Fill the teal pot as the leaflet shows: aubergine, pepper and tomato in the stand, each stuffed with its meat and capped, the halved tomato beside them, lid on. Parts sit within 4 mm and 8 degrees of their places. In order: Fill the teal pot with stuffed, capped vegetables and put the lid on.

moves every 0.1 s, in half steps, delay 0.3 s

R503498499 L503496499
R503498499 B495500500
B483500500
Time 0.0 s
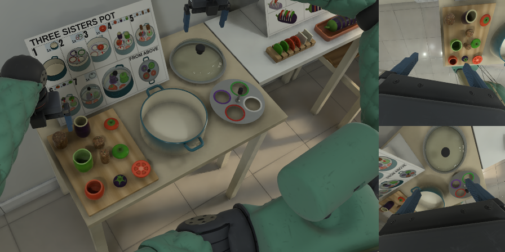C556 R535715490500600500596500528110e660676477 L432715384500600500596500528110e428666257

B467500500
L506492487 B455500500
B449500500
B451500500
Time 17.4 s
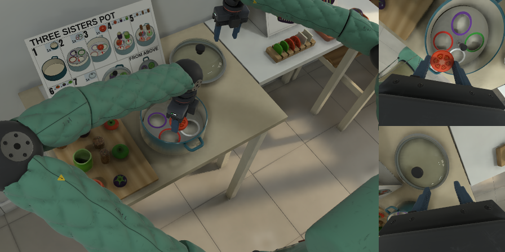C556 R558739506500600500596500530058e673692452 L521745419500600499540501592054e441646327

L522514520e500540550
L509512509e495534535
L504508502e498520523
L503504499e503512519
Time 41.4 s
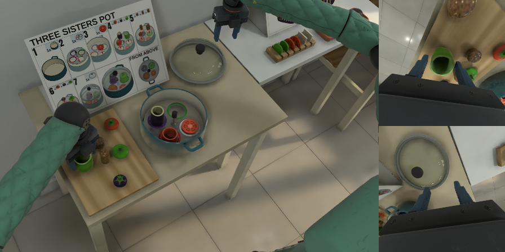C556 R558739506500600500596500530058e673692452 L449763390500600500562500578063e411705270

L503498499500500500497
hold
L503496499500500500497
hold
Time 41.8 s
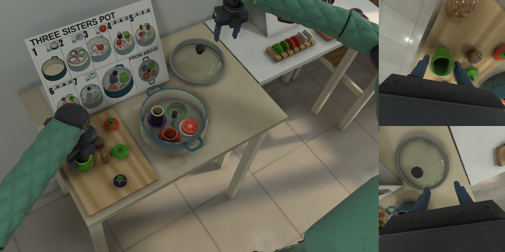C556 R558739506500600500596500530058e673692452 L449764390500600500562500578057e411706269

L502496496500500500497
hold
hold
hold
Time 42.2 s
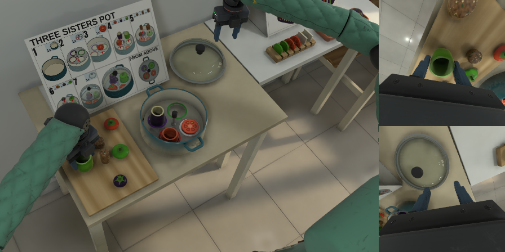C556 R558739506500600500596500530058e673692452 L449764391500600500562500578055e411706269

hold
L503474499
L505450502e502476516
L517422510499504502500e503456528
L532408521500510500500e507434543
L553412539500518500500e512412562
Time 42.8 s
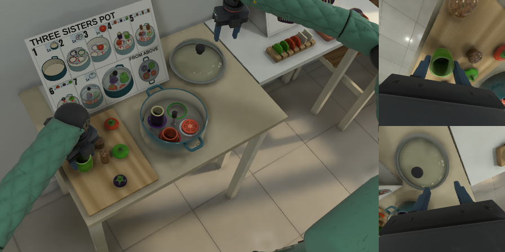C556 R558739506500600500596500530058e673692452 L449762390500600500562500578054e411706269

L569432552500524500500
L582458563500528500500
L588478568500532500500
L588494568500532500500e530428610
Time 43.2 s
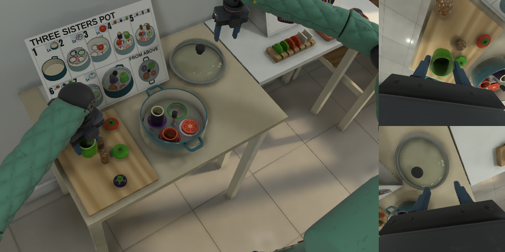C556 R558739506500600500596500530058e673692452 L455745395500600500568500573054e413694276

L590500568500532500500e531442612
L588502568503530499500
L590502568503532499500
L590502568501532498500e545464616
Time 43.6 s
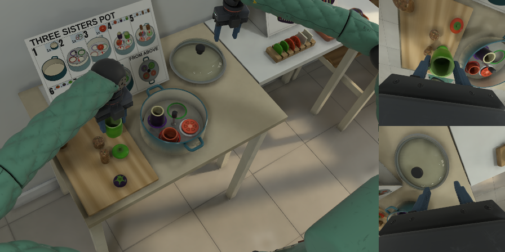C556 R558739506500600500596500530058e673692452 L473740410499600499583501556054e419674296

L591502571500532500500e548472620
L589504570500532500500e549480616
L588504568503530499500e550486610
L582506563503528499500e548494600
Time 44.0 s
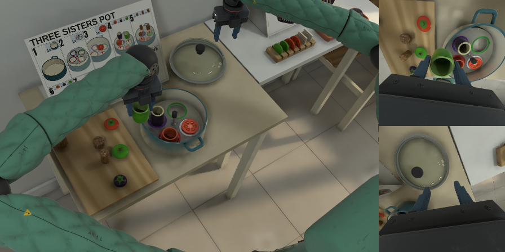C556 R558739506500600500596500530058e673692452 L492741425500600500594500535054e427663318

L569506552503524499500e543502589
L553508539500520500500
L536508527500514500500
L520508513
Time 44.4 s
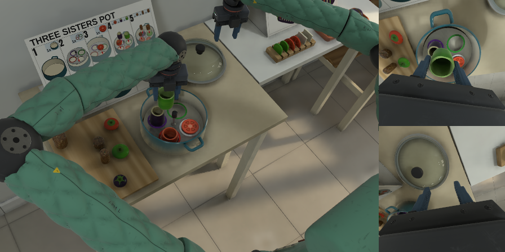C556 R558739506500600500596500530058e673692452 L510743440500600500599500514054e438659339

L511506505503502499500
L505502502
hold
L503496499500500500500
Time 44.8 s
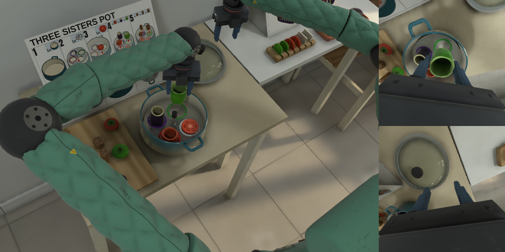C556 R558739506500600500595500530058e673691452 L518745446500600500600500503054e443658349

hold
L501498498
L501510498
L501526498
L501546498
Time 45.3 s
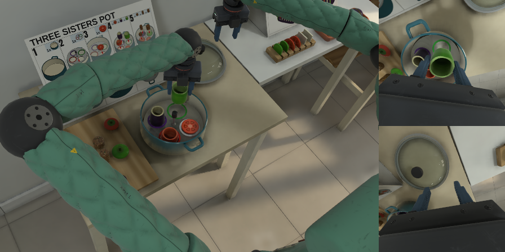C556 R558739506500600500596500530058e673692452 L519746447500600500600500503054e444659349

L503560499e501534533
L503556497e501534533
L503544497e502528529
L503532497500500500500e504522526
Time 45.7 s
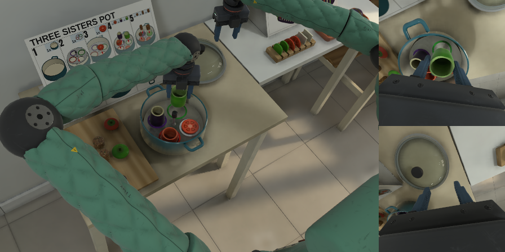C556 R558739506500600500596500530058e673692452 L519752447500600500600500503054e443660351

L502524496e504520521
L501514498e504518519
L502510501
hold
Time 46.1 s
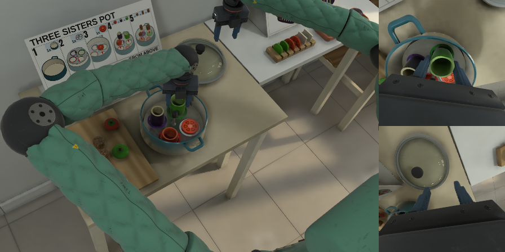C556 R558739506500600500596500530058e673691452 L519763446500600500600500503054e443665354

hold
hold
L503498497500500500508
hold
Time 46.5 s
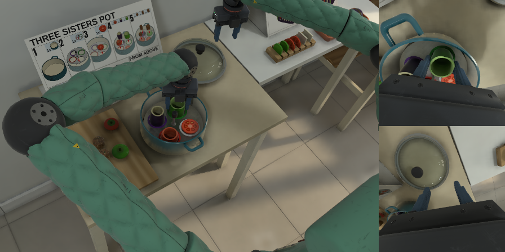C556 R558739506500600500596500530058e673692452 L519766447500600500600500503054e443666355

hold
hold
hold
hold
L501476498
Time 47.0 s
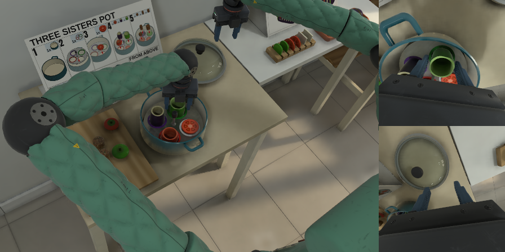C556 R558739506500600500596500530058e673692452 L519766446500600500600500503062e443666355

L501454498
L493434495
L483426488499500502485
L458438472e476500461
L432458457
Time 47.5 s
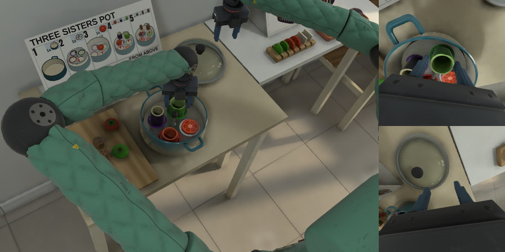C556 R558739506500600500596500530058e673692452 L519762446500600500600500503062e443664353

L414480447
L408494442
L410506442e449542427
L407512443e450550425
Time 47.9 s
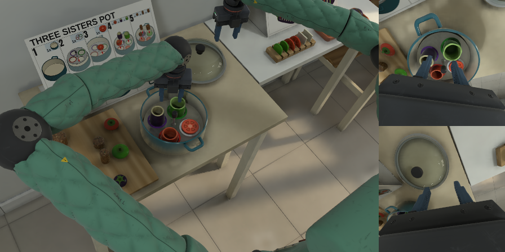C556 R558739506500600500596500530058e673691452 L510750441500600500600500503047e437662342

L410514442e455550428
L410516442e459550425
L410520442e464552427
L411522445e468554429
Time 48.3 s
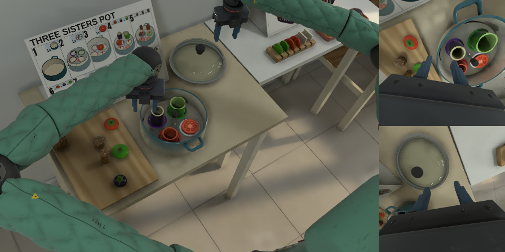C556 R558739506500600500596500530058e673692452 L490751429500600500600500503047e426670323

L421520452
L437520459
L453518468
L468514479
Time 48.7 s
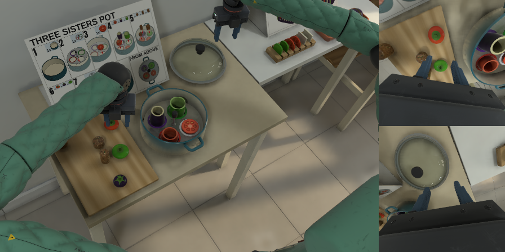C556 R558739506500600500596500530058e673692452 L470755417500600500600500503047e417681303

L483510488
L494506493
L499502497
L501498498
